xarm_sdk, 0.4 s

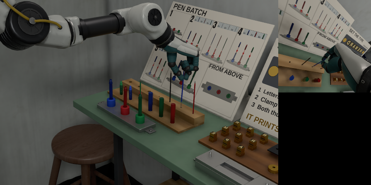R 564 -546 128, 8 -5 -100, 84 -54 9, 0, tips 16 44 121, 18 58 125, 6 44 74, -9 40 66, -21 39 60. Base. Camera -444 -1088 579, 75 52 -40, 57 -82 0
arm.set_servo_cartesian([564.1, -545.9, 128.4, 174.8, 0.1, 57.2])
arm.set_gripper_position(0)
arm.move_thumb(16.1, 43.6, 120.8)
arm.move_index(17.8, 58.5, 124.8)
arm.move_middle(6.4, 43.6, 74.0)
arm.move_ring(-9.5, 40.3, 66.0)
arm.move_little(-21.2, 39.3, 59.8)
base.move(0.0, 0.0, 0.0)

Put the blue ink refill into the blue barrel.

arm.set_servo_cartesian([556.4, -509.5, 178.4, 180.7, -0.1, 57.7])
arm.move_thumb(16.5, 47.2, 119.4)
arm.move_index(18.0, 55.8, 124.0)
arm.move_little(-20.9, 39.7, 59.1)
base.move(0.1, 0.0, 0.0)
